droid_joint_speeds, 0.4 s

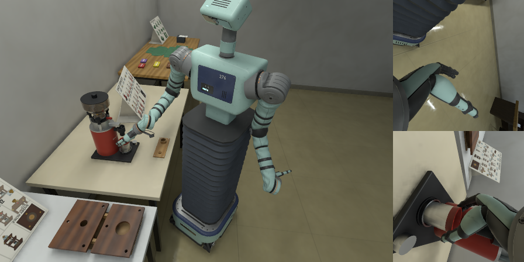R joints -19 29 -12 111 -10 -71 36, 303 -431 813, -1 -70 -72, 100 0 -2, 69, tips 13 -2 105, 17 80 106, 3 80 105. L joints -23 -10 37 80 8 -128 -37, -131 396 740, -89 44 7, 30 49 82, 81, tips 13 10 103, 18 -89 104, 3 -90 105. Torso joints 346. Base. Camera 827 415 1633, -66 -43 -62, -59 81 5

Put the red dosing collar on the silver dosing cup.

[-0.17, -0.18, -0.03, 0.52, 0.04, -0.39, -0.13, 0.14, -0.003, -0.001, 0.000, 0.000, 0.000, 0.000, 0.000, 0.000, 0.000, 0.00, 0.00, 0.00, 0.00, 0.00, 0.00, 0.00, 0.00, 0.000, 0.000, 0.000, 0.000, 0.000, 0.000, 0.000, 0.000, 0.000, 0.000, 0.000, 0.000, 0.000]
